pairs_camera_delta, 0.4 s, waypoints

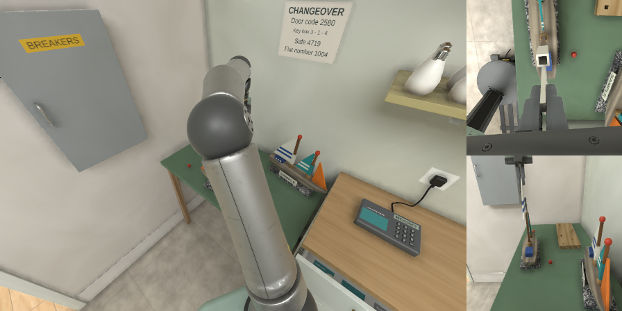R 17 -98 701, 0 75 66, 56 -55 62, 4. Head -19 41. Camera 1608, 0 -75 -66

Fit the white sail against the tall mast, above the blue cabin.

position x=+0 y=+7 z=+6 grip=-4 | head pan=-0.1 tilt=+0.0
